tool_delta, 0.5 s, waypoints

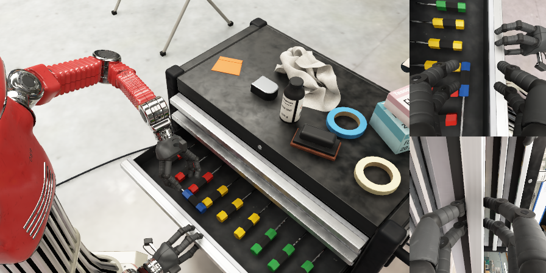R -47 1133 590, 74 6 68, 4 -100 4, 11, tips 18 -14 146, 18 14 145, -18 13 145, -18 -11 145. L -81 1040 731, 36 78 -52, -73 -11 -67, 54, tips 18 36 147, 18 -35 147, -18 -35 147, -18 35 147. Camera 1877, -1 75 66, 100 2 0

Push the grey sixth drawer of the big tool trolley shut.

R500504607502500501489t500513495i500485494m500485494r500510496 L508526419505500503525t500512500i500486500m500486500r500514500
